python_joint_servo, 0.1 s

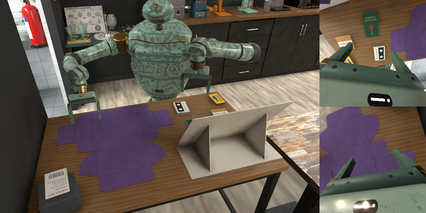R joints 92 51 -72 94 93 -74 39, 674 -240 113, 53 28 -80, 42 -91 -4, 110. L joints 120 55 -86 119 148 -124 109, 455 235 189, 0 0 -100, 0 -100 0, 110. Torso joints 192. Base. Camera 1442 255 739, -82 -16 -55, -19 98 -1
right.servo_j([1.599, 0.883, -1.249, 1.641, 1.626, -1.289, 0.687])
right.gripper.move(0.110)
left.servo_j([2.088, 0.960, -1.493, 2.076, 2.591, -2.169, 1.903])
left.gripper.move(0.110)
torso.move(0.192)
base.move(0.000, 0.000, 0.000)

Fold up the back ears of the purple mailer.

base.move(0.014, -0.002, 0.006)
